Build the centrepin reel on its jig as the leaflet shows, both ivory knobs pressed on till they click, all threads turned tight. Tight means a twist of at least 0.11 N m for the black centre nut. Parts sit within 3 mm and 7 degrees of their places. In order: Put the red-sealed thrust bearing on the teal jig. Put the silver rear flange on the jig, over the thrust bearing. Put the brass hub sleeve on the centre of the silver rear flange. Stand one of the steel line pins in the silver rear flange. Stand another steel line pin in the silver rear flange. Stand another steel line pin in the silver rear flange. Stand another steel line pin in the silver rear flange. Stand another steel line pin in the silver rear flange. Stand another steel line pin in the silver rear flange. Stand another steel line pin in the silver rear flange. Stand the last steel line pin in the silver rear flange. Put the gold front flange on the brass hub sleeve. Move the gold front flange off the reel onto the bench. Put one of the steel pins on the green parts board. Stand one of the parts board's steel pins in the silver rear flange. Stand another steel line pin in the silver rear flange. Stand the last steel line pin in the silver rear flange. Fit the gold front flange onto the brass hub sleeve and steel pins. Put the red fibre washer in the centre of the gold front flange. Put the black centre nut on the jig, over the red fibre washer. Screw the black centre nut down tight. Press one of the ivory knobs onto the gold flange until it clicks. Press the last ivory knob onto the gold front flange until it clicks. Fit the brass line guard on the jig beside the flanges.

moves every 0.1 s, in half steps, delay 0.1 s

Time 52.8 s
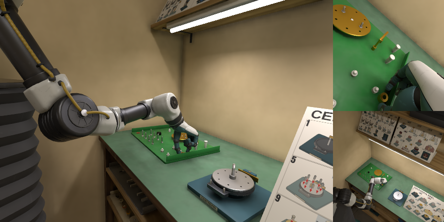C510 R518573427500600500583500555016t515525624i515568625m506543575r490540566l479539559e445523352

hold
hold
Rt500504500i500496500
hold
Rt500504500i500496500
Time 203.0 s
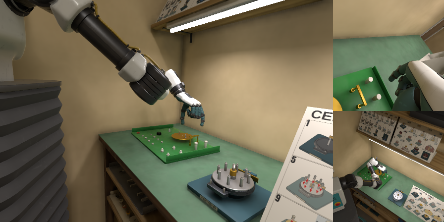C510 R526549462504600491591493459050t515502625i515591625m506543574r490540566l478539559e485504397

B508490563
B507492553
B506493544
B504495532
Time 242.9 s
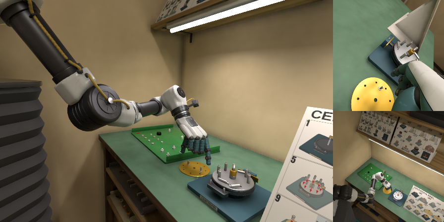C510 R526567404500600500565500424071t515488623i515605624m506543574r490540566l479539559e455519363

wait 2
R498486496
R502474492500502498500t500510502i500490502
R511460471502508496500t500516500i500482498
R519454449504512494500t500516496i500484495
R530454422504518492500t501512491i501487486
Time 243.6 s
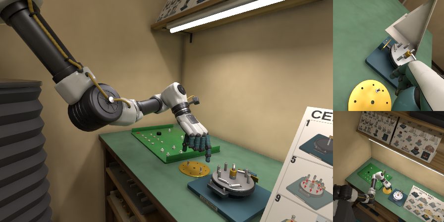C510 R527562401502600500562499422051t515501624i515590624m506543574r490540566l479539559e459517357

R535460408503520490500t501512484i501489485
R539466400505524488500t501511487i501490490
R541470398507524488500t501513492i501490496
R541472398507524490500t501510498i502488500
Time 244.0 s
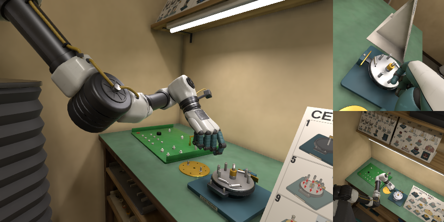C510 R535555383509600503551498414027t516517608i516575608m506543574r490540566l479539559e469507337

R539474400505522490500t501511499i501488500
R535482410506520492500i501495500
R530494422506518494500i500497500
R519516447504514496500
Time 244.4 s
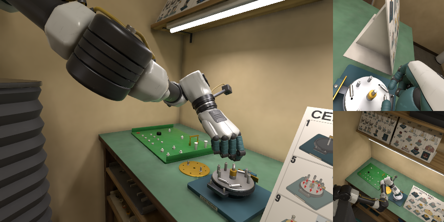C510 R543552365517598506538499407009t517529606i518564608m506543574r490540566l479539559e480483320

R510536469502508498500t500496500i501495499m500500499r500500499l500500499
R501542488502504498500t500499500i500499499m500500501r500500501l500499500
R500528496t500503500m500500501r500500501
R498514500l500500501
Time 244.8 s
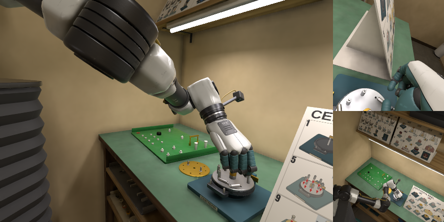C510 R546558359519598507533500406009t517528606i518561607m506543574r490540566l478539559e477489320

R498506500t500500499i500498500m500500499r500500499
Rt501502499i501496499m500500497r500500497l501501498
Rt501500500i500500501m500501500r500500499l501500500
Rt500503499i500499499m500501500l500500499
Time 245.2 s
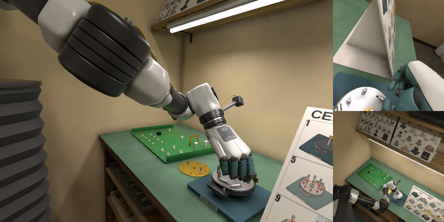C510 R546560359519598507533500406005t518532606i518560608m506544573r490540565l479539559e476491321

Rt499500501i499502501m500500502r500500502l500500501
Rr500500501
Rt500499501
hold
R498500502
R498504502498500502500
R498508502
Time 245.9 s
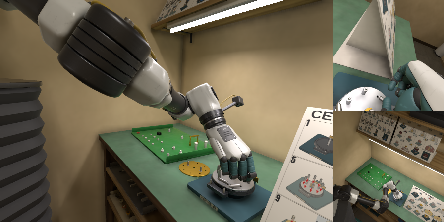C510 R546561359519598507533500406005t518532606i518561608m506543575r490540566l479539560e475492321

R498508502
R498508502
R496508502
R498508500
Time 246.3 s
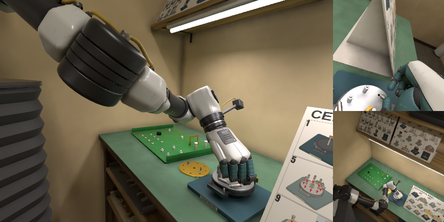C510 R546563359518598506533500406005t518532606i518561608m506543575r490540566l479539560e474496323

R498510500
R498510500
R498510502
R498508500
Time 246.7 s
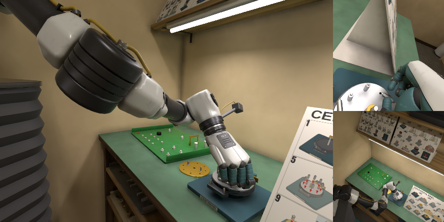C510 R546565359518598506533500406005t518532606i518561608m506543575r490540566l479539560e472499324

R498506500
R498504500
R498504502
R498504502
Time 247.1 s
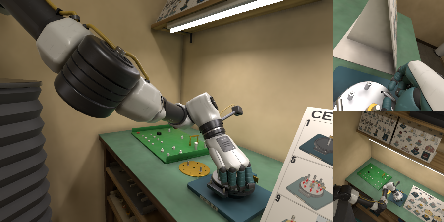C510 R546567359518598506533500406005t518532606i518561608m506543575r490540566l479539560e471500325

R498504500
hold
R498496500
hold
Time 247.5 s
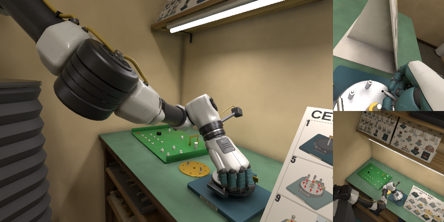C510 R546568359518598506533500406005t518532606i518561608m506543575r490540566l479539560e471501326

hold
hold
hold
hold
Rt500505500i501495500
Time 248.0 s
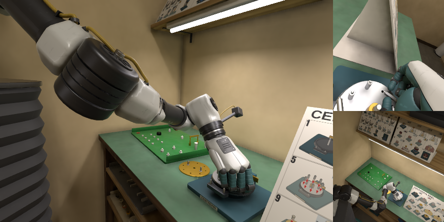C510 R546568359518598506533500406005t518532606i518561608m506543575r490540566l479539560e471501325

hold
R498498502i501495500
R498500502i501495500
Rt500497500i500499500
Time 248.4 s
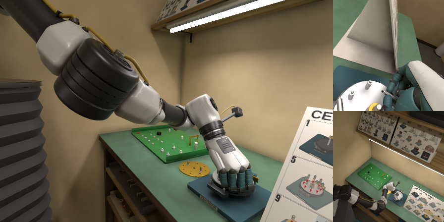C510 R546568359518598506533500406000t518537606i519556608m506543575r490540566l479539560e471501326

Rt500499499i500498498m500500498r500500499l500500499
Rt500502498i500498498m500500497r500500497l500500497
Rt500503499i500497499m500500497l501500497
Rm500500497r500500497
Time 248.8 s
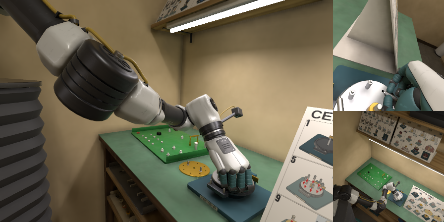C510 R546568359518598506533500406000t518536605i519555607m506543572r490540563l479539557e471501326

Rt500503499m500500497r500500497l501501498
Ri501497499m500500497l500500498
Rm500500497r500501497l500500498
R498494500m500500497l500501498
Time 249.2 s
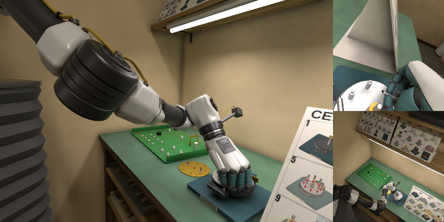C510 R546568359518598506533500406000t517536605i519554607m507544568r490540560l479540555e471501326

R498492500
R498486500
R498482502t501504499i500496499m500501499r500501499
R498476502i500496498m500501498r500501498l500501499
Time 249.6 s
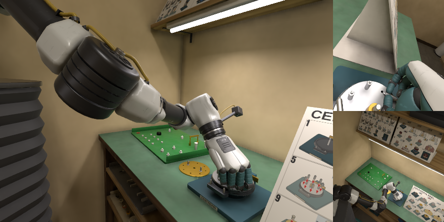C510 R546567359518598506533500406000t517536606i519554608m507544566r490541559l479541553e472499325

R498474500
R498470500t501505498i501495498m500500498r500501498l500501498
R500468500i501496498
R498472502t500503499i500498499m500500501l500499500
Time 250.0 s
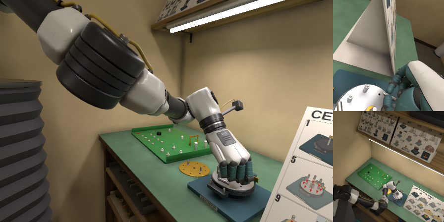C510 R546562359518598506533500406000t518536606i519554608m507544563r490543557l478542551e475494322

R498482502m500500502r500499502l501499502
Rm500500503r500499503
Rl501499502
hold
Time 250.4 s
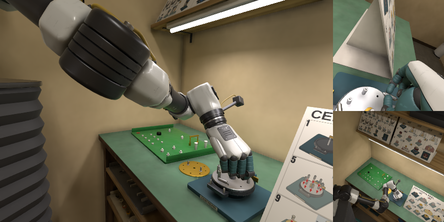C510 R546560359518598506533500406000t517537606i519554608m507544566r490542559l479541553e476492321

hold
Rt501502499m500500502r500500501l500500501
hold
hold
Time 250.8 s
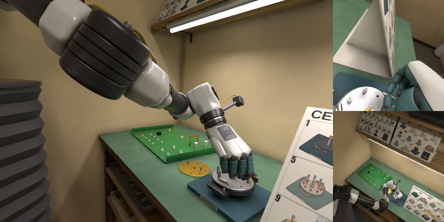C510 R546560359518598506533500406000t518536606i519554608m507544568r490542560l479540555e476492321

hold
R496484504
R491472513500496500500
R476466537500488500500
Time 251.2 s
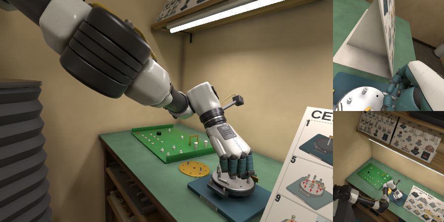C510 R545558360518598506533500406000t518536606i519554608m507544568r490542560l479540555e477490321

R459474564500480502500
R445488589498474502500
R437502601498470502500
R434512608498468502500t500503499i501497498
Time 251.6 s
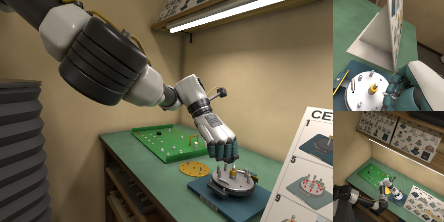C510 R536556375516598508548500412000t518536606i519554608m507544568r490542560l479540555e471500326

R434514608500468500500i501496498m500500499r499500499l500500499
R434514608500468500500i501496497m500500498
R434514606500468500500t501504498i501495497m500500497r500501498l500501498
R436514608500468500500t501505498m500500497r500501498
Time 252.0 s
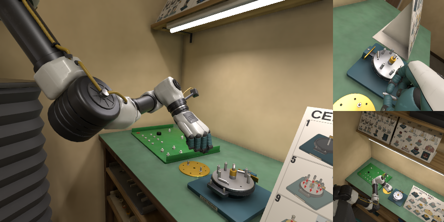C510 R523558396513599511566500425000t518536606i519554608m507544566r490542559l478541554e457518341

R435514606500468500500t500504498r500501498l500501498
R436514608502468500500i500496498
R435514606502468500500t500503499m500500501l501500500
R435512604502468500500t500502499i500497498m500500502r500499501l501499502
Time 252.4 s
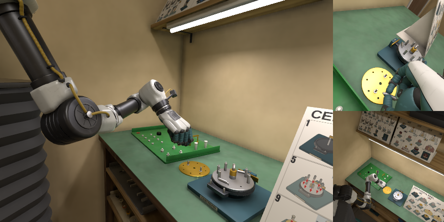C510 R511562417510599514581500441000t518537606i519554609m507544564r490543557l478542552e442526358

R435512604502468500500r500499502
R433512606502468500500m500500502r500499502
R433514606502468498500l500500501
R435514604504468498500
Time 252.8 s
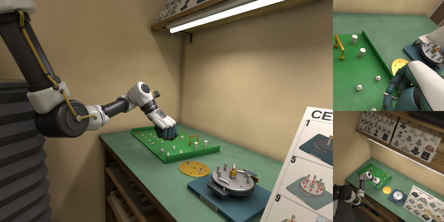C510 R498565437507598516591500459000t518536606i519554608m507544567r490541560l479541554e429528372

R437516599504470498500
R445518589504474500500t501503499
R454520571502478500500i501496497
R472522544502486500500t501504498m500500499r500501499l500500499
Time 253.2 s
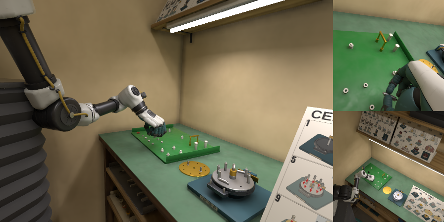C510 R488569455504598518597500477000t518536606i519554608m507544567r490541560l478541554e421526382

R487522517i501495497m500500498r500501498l500500498
R496516502502498500500t500503499i500497498
R498510498t500502499m499500500r500499500l501500500
Rm500500501r500499501l501500501
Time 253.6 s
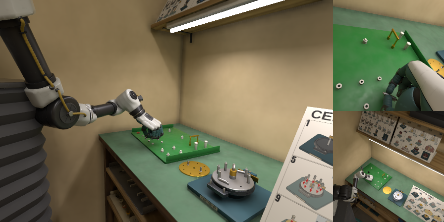C510 R486572458504598519598500480000t518536606i519554608m506544565r490542558l478541553e420526383

Rm500500502r500500502l501500502
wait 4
R498496498
hold
R498496498
hold
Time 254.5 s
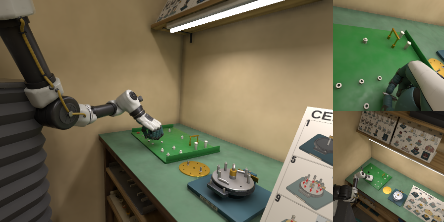C510 R486573457504598519598500480000t518536606i519554608m507544567r490542560l479541554e420526383

hold
R498498498
R498502498
R498506498
R498506498
R498508500
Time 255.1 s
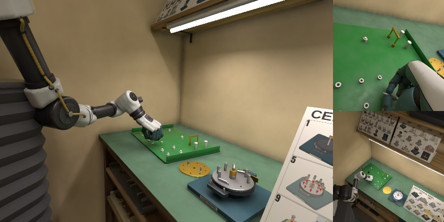C510 R486574457504598519598500480000t518536606i519554608m507544567r490542560l479541554e420526382

R498508500
R498508500
R498504500
R498504498
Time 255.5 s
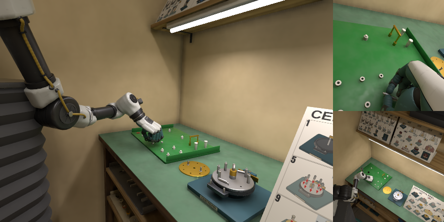C510 R486576457504598519598500480000t518536606i519554608m507544567r490542560l479541554e420526382

R498504498
hold
R498496500
hold
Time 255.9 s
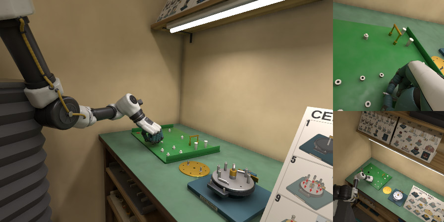C510 R486577457504598519598500480000t518536606i519554608m507544567r490542560l479541554e420526382

R498496500
hold
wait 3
Rt500501500i500499500
Rt500499500i500501500
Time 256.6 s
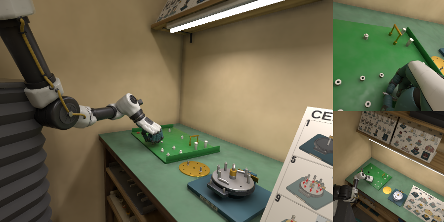C510 R486577457504598519598500480000t518536606i519554608m507544567r490542560l479541554e420526382

Rt500497501i500503500
Rt500494502i499505500
Rt500493501i499508500m500500502r500500502l500500502
Rt500498499l500498503
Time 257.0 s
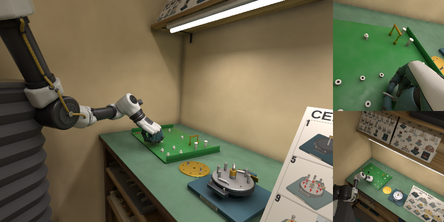C510 R486577457504598519598500480006t518531608i518559608m507544568r490542561l479541555e420526382

Rm500501503r500500502
Rm500499505r500500502l500499502
Rl500500502
Rr500500502
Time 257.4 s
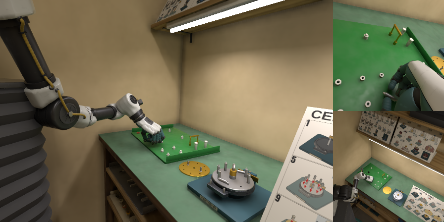C510 R486577457504598519598500480007t518531606i518563608m507543573r490542563l478539558e420526382

hold
Rr500499501
hold
R498494498r500499501
R498488498
R498480498
R498472500
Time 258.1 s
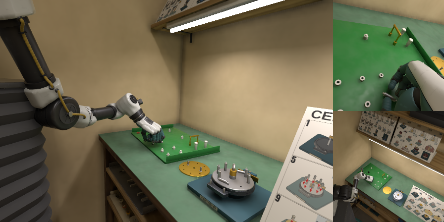C510 R486576457504598519598500480007t518531606i518563608m507543574r490541566l478539559e420526382

R496470500
R496472500
R498480500
R498488500
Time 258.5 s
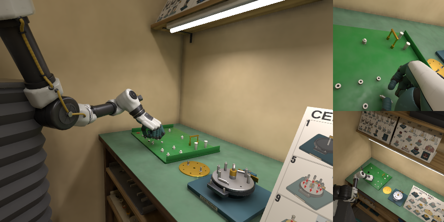C510 R486571457504598519598500480007t518531606i518563608m507543574r490541566l478539559e420526382

hold
hold
hold
R508490506498498498500t500501500i500498499
R521482513496494498500t500503499i501496498m500501498r500500498l501500499
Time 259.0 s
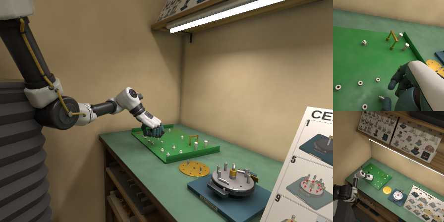C510 R486570457504598519598500480007t518531606i518563608m507543574r490541566l478539559e420526383

R547472510492484498500t500501500i500499500m500501500r499500500l501500500
R566466499488476499500m500500501r500500501l500500501
R583464474488466497500
R583466450490462497500
